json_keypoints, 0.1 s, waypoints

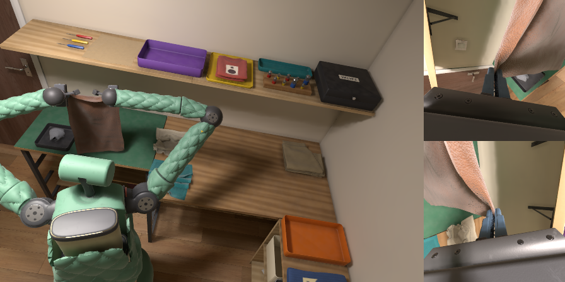R 596 -136 510, 80 -6 -60, 59 -5 80, 4. L 613 113 513, 80 -7 -60, -59 5 -80, 4. Base. Camera -694 -215 1547, 63 -27 -73, -24 -96 15
{"right": {"points": [499.6, -128.5, 581.6, 588.5, -135.4, 500.4, 602.8, -136.6, 519.7]}, "left": {"points": [517.4, 121.7, 584.0, 606.3, 113.7, 502.9, 620.5, 112.5, 522.2]}, "base": [0.0, 0.0, 0.000]}

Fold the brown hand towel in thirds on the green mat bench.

{"right": {"points": [468.7, -129.7, 589.5, 559.9, -145.8, 512.4, 571.8, -147.9, 529.8]}, "left": {"points": [509.1, 121.5, 591.2, 599.6, 104.9, 513.4, 612.0, 102.6, 531.6]}, "base": [0.3, 0.1, 0.000]}
